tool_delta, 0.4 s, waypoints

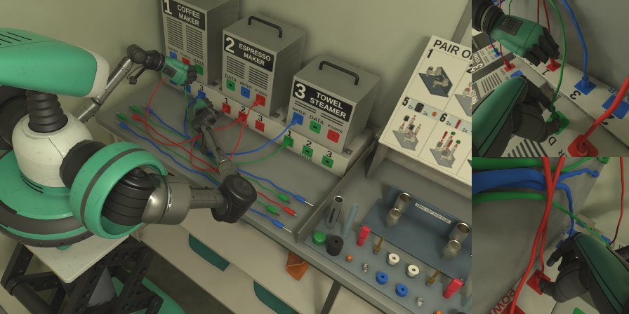R -32 940 1160, 61 38 70, -80 27 54, 13, tips 15 27 124, 15 66 125, 6 44 74, -10 40 66, -21 39 59. L -128 840 1252, 49 38 78, -70 -36 62, 5, tips 15 -32 124, 16 -60 125, 6 -44 74, -10 -41 66, -22 -39 60. Base. Camera 983, 3 71 71, 100 -4 0

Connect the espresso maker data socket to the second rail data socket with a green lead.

R500500500500500500501t500499500i500500500m500500499r500500500l499500500 L499500500500500500495t500496500i500503500m499500500r500500500l500499499 B500500500
